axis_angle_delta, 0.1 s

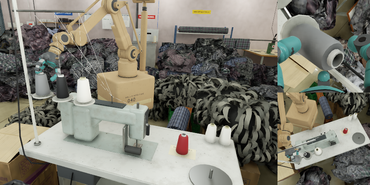R 214 -649 1198, 26 -56 -78, -37 -81 46, 76, tips 0 -47 120, 43 25 120, -42 24 119. Camera 1302 -861 1458, -75 58 -33, 60 80 3

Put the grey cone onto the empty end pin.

position: -2.3 1.9 1.8; rotation: -0.82 -0.55 -0.18 0.1; gripper: 9.9; thumb: 0.0 -1.3 0.0; index: 1.1 0.6 0.0; middle: -1.1 0.6 0.0
